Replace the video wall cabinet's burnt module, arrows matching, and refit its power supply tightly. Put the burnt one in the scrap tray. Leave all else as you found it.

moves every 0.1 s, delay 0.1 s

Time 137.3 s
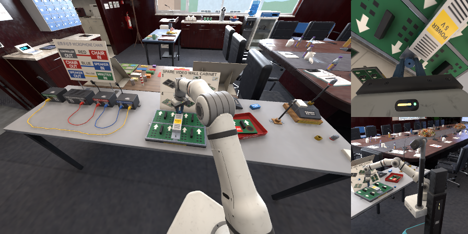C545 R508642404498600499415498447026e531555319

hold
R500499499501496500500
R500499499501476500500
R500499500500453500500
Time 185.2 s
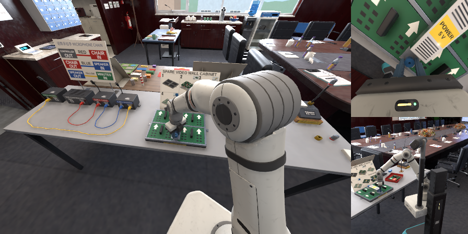C545 R501642354499600499589501546027e531526287

R499500501500561501500
R499500501500561501500
R499500501500560501500
R499500501500560501500
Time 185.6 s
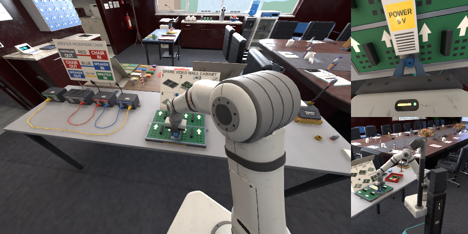C545 R501642354499600499591500460027e530526287

R499500501500560501500
R500500501500560501500
R500500501500560501500
R500500501500560501500
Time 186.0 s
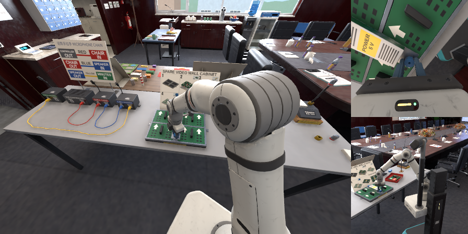C545 R501642354499600499526499403027e530526288

R500500501500560501500
R500500501500560500500
R500500501500560500500
R500500501500556500510
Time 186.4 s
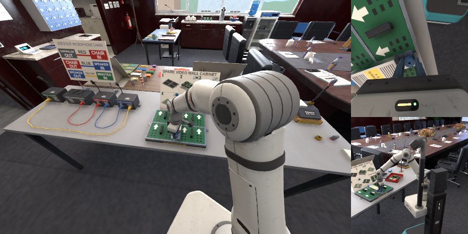C545 R501642354499600499451498413027e530526288

R500500501500536500505
hold
hold
R500500499500496500500
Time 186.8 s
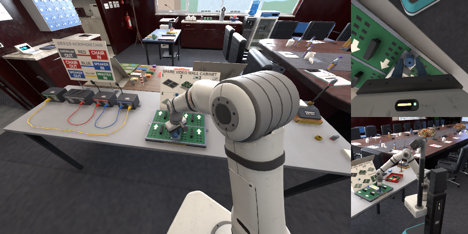C545 R501642354499600499419499442032e530526288

R500500500500475500500
R499499500500453500500
R500499500500443500500
R500500500501441500500
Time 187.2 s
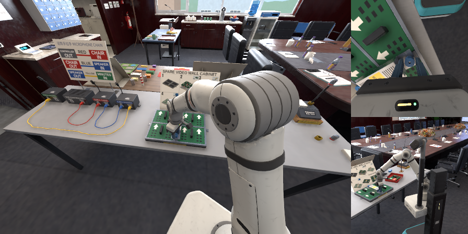C545 R501642354499600499454499411032e530526288

R500500500501441500500
R500500500500441500500
R500500500500440500500
R500500500500440500500
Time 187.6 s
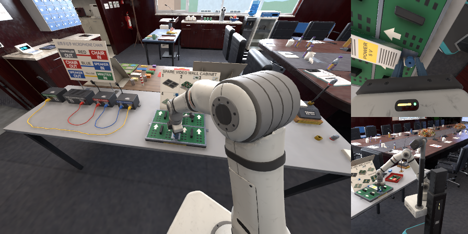C545 R501642354499600499540500409032e530526287

R500500500500441500500
R500500500500441500500
R500500500501441500500
R500499499501441500500
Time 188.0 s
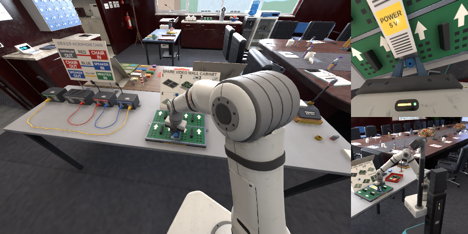C545 R501642354498600499599502485032e531526287

R500499500500441500500
R500500500500440500500
R500500500501440500500
R500500500501441500500
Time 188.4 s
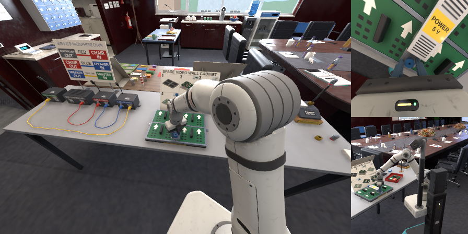C545 R501642354498600499573502568032e531526287

R500500500500441499500
R500500500500441499500
R500500500501441500500
R500500499501441500500
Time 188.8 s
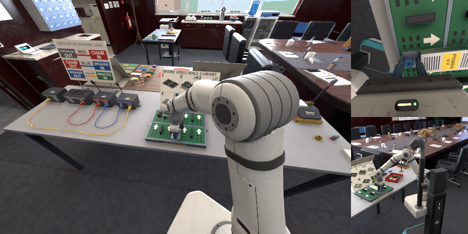C545 R501642354498600499493501600032e530526288

R500500500500440500500
R500499500500440500500
R501500500500441500500
R501500499501441500500
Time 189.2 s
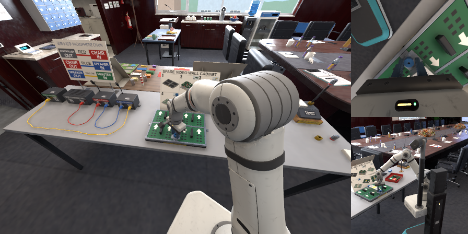C545 R501642354499600498418500557032e530526288

R500500500501441500500
R500499500500445500468
R500500500500465500500
R500500500
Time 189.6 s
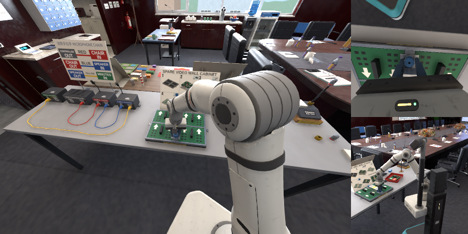C545 R501642354499600499401499487027e530526288

hold
hold
R499500500500500500500
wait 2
R499500500500525500500
R499500500500550500500
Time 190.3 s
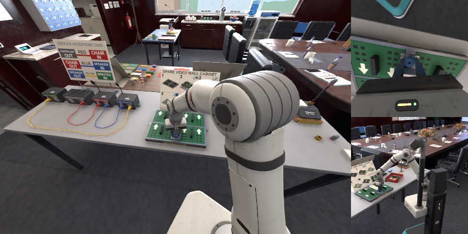C545 R501642354499600499401499490027e530526288

R499500500500559500500
R499500500500560500500
R499500500500560500500
R499500500500560500500
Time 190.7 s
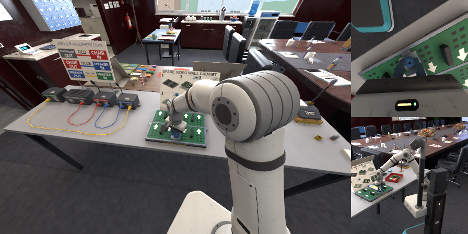C545 R501642354499600499421500561027e530526288

R499500501500560501500
R499500501499560501500
R499500501499560501500
R499500501500560501500
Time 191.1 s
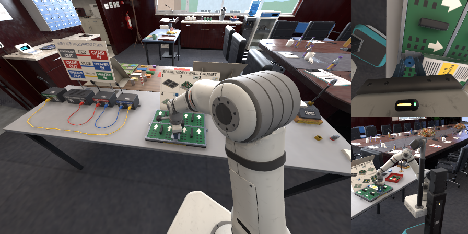C545 R501642354499600499509501600027e531526288

R499500501500560500500
R499500501500561501500
R499500501500561501500
R499500501500560501500
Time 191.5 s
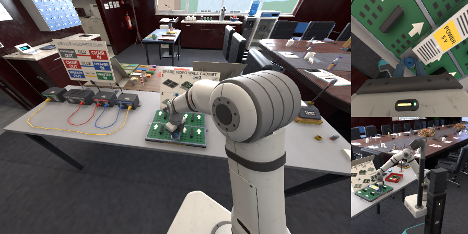C545 R501642354499600499583501555027e531526287

R499500501500560501500
R499500502500560501500
R499500502500560501500
R499500502500560501500
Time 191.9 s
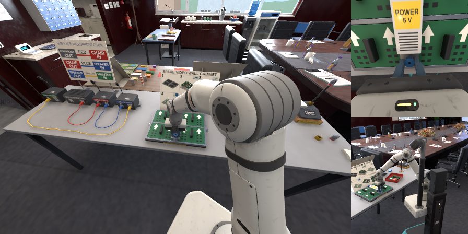C545 R501642354499600499595500470027e530526288

R499500502500560501500
R500500501500560501500
R500500501500559501500
R500500501500559501500
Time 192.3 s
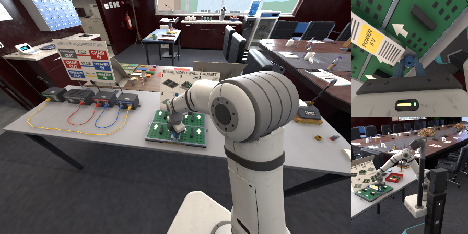C545 R501642354500600499536499407027e530526288

R500500501500560501500
R500500501500560500500
R500500501500559500500
R500500501500555500510
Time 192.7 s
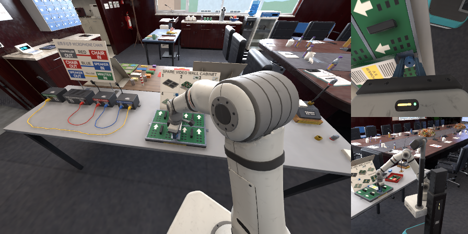C545 R501642354499600499460499408027e530526288

R500500501500535500505
R500500501500513500500
hold
R500500499
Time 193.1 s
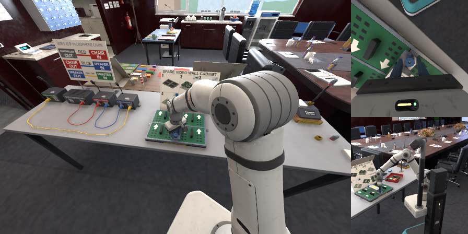C545 R501642354499600499419499442032e530526288

hold
R500500500500496500500
R500500500500477500500
R500500500500456500500
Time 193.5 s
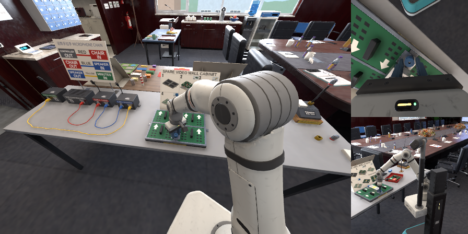C545 R501642354499600499420499440032e530526288

R500500500501447500500
R500500500501445500500
R500499500500445500500
R500499500500445500500
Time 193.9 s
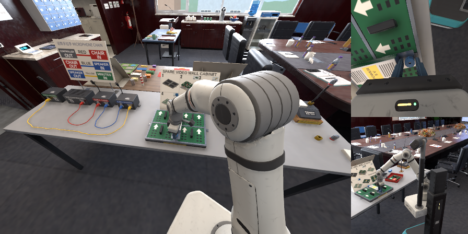C545 R501642354499600500491499400032e530526288

R500500500500445500500
R500500500500445500500
R499500500500446500500
R500500500500446500500
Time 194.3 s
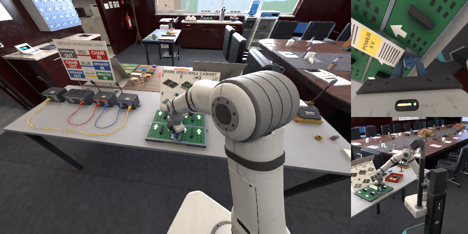C545 R501642354499600499567500426032e530526288

R500500500500445500500
R500500500500445500500
R500500500501445500500
R500499500501445500500
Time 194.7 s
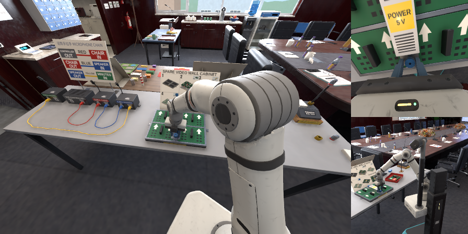C545 R501642354499600499599501488032e530526288

R500499500500445500500
R500500500500445500500
R500500500500445500500
R500500499501445500500
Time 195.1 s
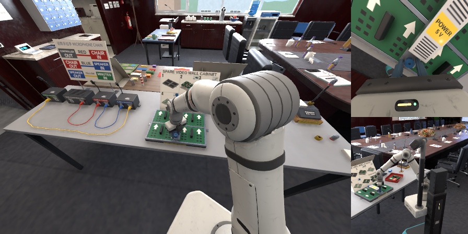C545 R501642354498600499569502573032e531526288

R500500500501446500500
R500500500501446499500
R500500500500445499500
R500500499500449500468
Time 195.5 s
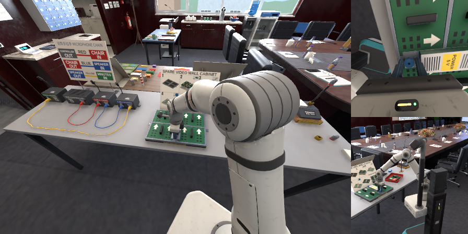C545 R501642354499600499494501600032e530526288

R500500500500468500500
R501499500500488500500
hold
hold
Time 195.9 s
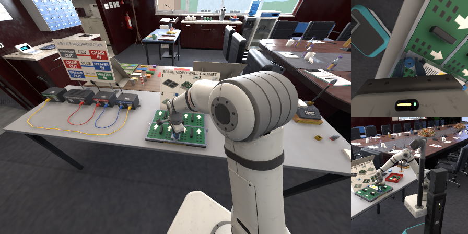C545 R501642354499600498455501589026e530526288

hold
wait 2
R500499501500525500500
R500499501500550500500
R500499501500560500500
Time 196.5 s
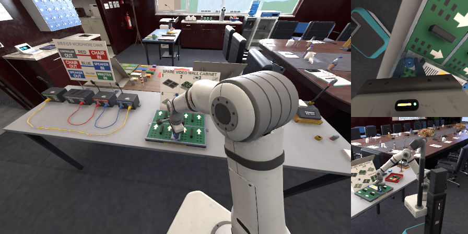C545 R501642354499600498479501598026e530526288

R500499501500560500500
R500499501500560500500
R500499501500559500500
R500499501500559500500
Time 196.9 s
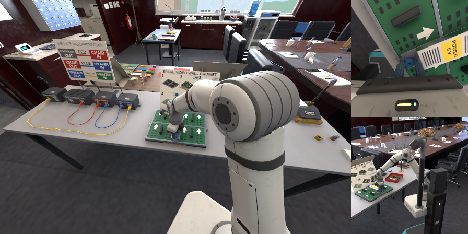C545 R501642354499600499563502577026e530526288

R499499501500559500500
R499499501500559500500
R499499501500559501500
R499499501500559501500
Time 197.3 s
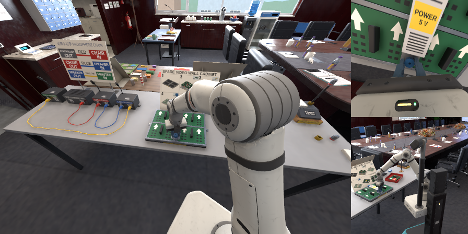C545 R501643354499600499600501500026e530526288

R499499501500558501500
R499499501500548501500
R499499501500537501500
R499499501500532501500
